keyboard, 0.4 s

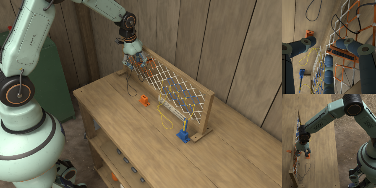R -26 736 1023, 20 98 10, 87 -22 43, 40, tips 0 -36 147, 21 12 147, -21 12 147. Base. Camera 1742, -1 68 74, 100 1 0

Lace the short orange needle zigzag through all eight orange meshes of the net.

> x7 index -6 -3 1 middle 6 -3 1
